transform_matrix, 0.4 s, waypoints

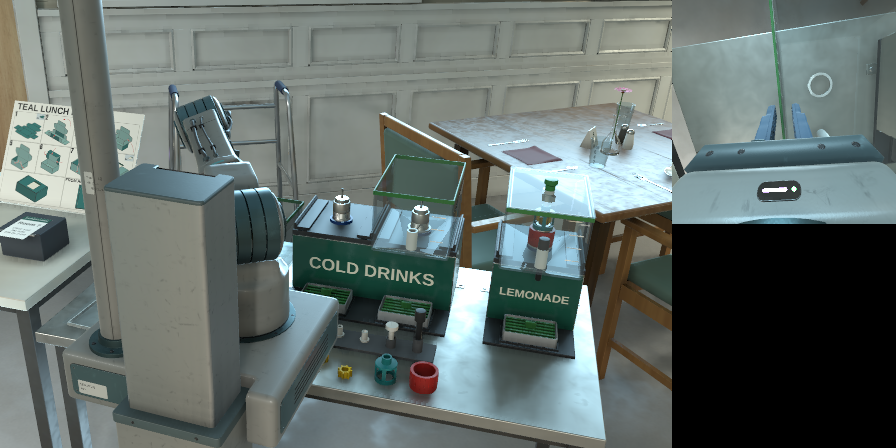R 716 356 834, 27 1 -96, 0 -100 0, 22. Base. Camera -857 -427 1620, 87 26 -42, 30 -95 3
matrix: 0.962 0.005 0.275 0.716 0.003 -1.000 0.006 0.356 0.275 -0.005 -0.962 0.834; gripper: 0.022
base: 0.000 0.000 0.000

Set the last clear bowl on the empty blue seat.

matrix: 0.962 0.005 0.275 0.716 0.003 -1.000 0.006 0.356 0.275 -0.005 -0.961 0.831; gripper: 0.000
